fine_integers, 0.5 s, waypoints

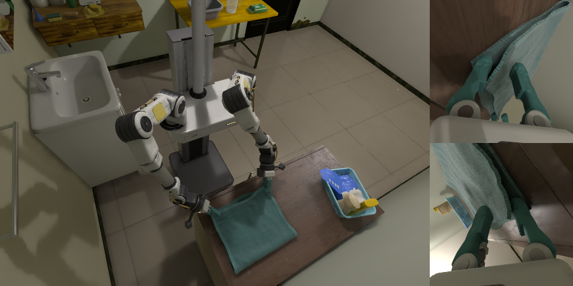R 497 -161 831, 50 60 -62, -40 -48 -78, 23. L 496 111 831, 72 -28 -64, 59 -23 77, 23. Camera 696 -326 1741, -48 30 -83, 43 90 7
49711,-16103,83064,-21313,7750,-3709,2318,49629,11148,83120,19286,13262,6246,2322

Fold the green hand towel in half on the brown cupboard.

46572,-19940,86554,-21314,7746,-3703,4039,45136,12935,86700,19971,13113,4887,3724
